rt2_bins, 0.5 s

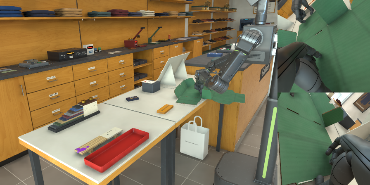R 507 -272 803, 12 17 -98, 51 84 21, 29, tips 10 10 91, 13 67 92, 5 37 62, -8 34 56, -18 33 50. L 412 -2 810, 0 2 -100, -41 91 2, 59, tips 13 8 103, 12 -90 103, 5 -37 62, -8 -34 56, -18 -33 50. Base. Camera -146 1663 1372, 54 -78 -31, -83 -56 -3

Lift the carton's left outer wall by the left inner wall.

0 127 138 165 128 128 128 166 129 128 129 128 128 128 128 128 128 128 128 128 128 128 128 128 128 128 128 128 128 68 128 128 128 128 128 128 128 128 128 128 128 128 128 128 128 128 128 128
